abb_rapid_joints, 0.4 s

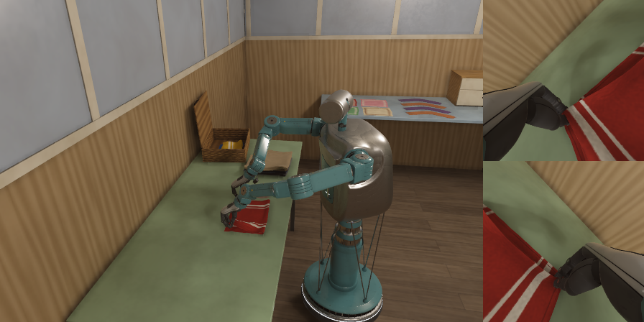R joints 103 20 -119 91 53 -63 102, 587 -110 26, -3 1 -100, 97 -23 -3, 0, tips 16 39 124, 21 50 125, 4 46 125. L joints 99 25 -115 75 65 -40 55, 646 131 25, -3 1 -100, -97 24 3, 0, tips 13 -45 124, 22 -48 125, 7 -50 125. Torso joints 253. Base. Camera 671 1556 1040, -6 -90 -43, -100 8 -3
T_ROB_R: MoveAbsJ [103.2,20.5,-119.3,91.3,52.7,-63.1,102.1], vmax, fine, tool0;
T_ROB_R: g_MoveTo 0.0;
T_ROB_R: Set_thumb [15.6,39.3,124.1];
T_ROB_R: Set_index [21.0,50.2,125.3];
T_ROB_R: Set_middle [3.9,46.3,125.0];
T_ROB_L: MoveAbsJ [99.3,24.7,-114.8,75.1,65.0,-40.2,54.9], vmax, fine, tool0;
T_ROB_L: g_MoveTo 0.0;
T_ROB_L: Set_thumb [13.3,-44.9,124.0];
T_ROB_L: Set_index [21.6,-48.3,124.9];
T_ROB_L: Set_middle [6.5,-49.9,124.8];
Set_torso [253.2];
Set_base [0.0,0.0,0.0];

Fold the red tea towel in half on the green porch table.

T_ROB_R: MoveAbsJ [103.1,20.5,-119.4,90.7,52.3,-62.9,101.8], vmax, fine, tool0;
T_ROB_R: g_MoveTo 18.2;
T_ROB_R: Set_thumb [14.7,27.5,124.0];
T_ROB_R: Set_index [21.0,68.8,126.4];
T_ROB_R: Set_middle [3.5,68.3,126.1];
T_ROB_L: MoveAbsJ [98.9,24.5,-114.6,74.1,65.0,-39.7,54.5], vmax, fine, tool0;
T_ROB_L: g_MoveTo 15.3;
T_ROB_L: Set_thumb [15.4,-26.8,124.9];
T_ROB_L: Set_index [21.6,-61.8,125.1];
T_ROB_L: Set_middle [5.1,-65.8,126.0];
Set_base [0.0,0.1,0.0];
